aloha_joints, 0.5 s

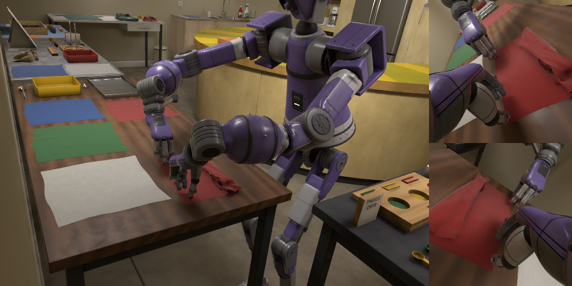R joints 87 33 -75 75 97 -59 -47, 548 -73 908, 0 0 -100, 19 98 0, 32, tips 15 23 124, 24 70 125, 6 70 125, -10 40 66. L joints 78 19 -38 51 78 -87 -76, 583 124 909, 0 0 -100, 2 100 0, 32, tips 15 -24 124, 24 -71 126, 6 -70 126, -10 -40 66. Torso joints 471. Base. Camera 1011 788 1409, -55 -72 -41, -81 58 8
[1.365, 0.338, -0.666, 0.884, 1.357, -1.519, -1.333, 0.33, 0.015, -0.024, 0.124, 0.024, -0.071, 0.126, 0.006, -0.070, 0.126, -0.010, -0.040, 0.066, 1.517, 0.582, -1.312, 1.312, 1.689, -1.023, -0.826, 0.33, 0.015, 0.023, 0.124, 0.024, 0.070, 0.125, 0.006, 0.070, 0.125, -0.010, 0.040, 0.066, 0.471, 0.000, 0.000, 0.000]

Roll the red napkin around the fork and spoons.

[1.380, 0.319, -0.676, 0.834, 1.361, -1.538, -1.400, 0.33, 0.015, -0.023, 0.125, 0.024, -0.071, 0.126, 0.006, -0.071, 0.126, -0.010, -0.040, 0.065, 1.509, 0.570, -1.303, 1.281, 1.714, -1.050, -0.900, 0.33, 0.015, 0.023, 0.124, 0.024, 0.071, 0.125, 0.006, 0.070, 0.125, -0.010, 0.040, 0.066, 0.471, 0.000, 0.000, 0.000]
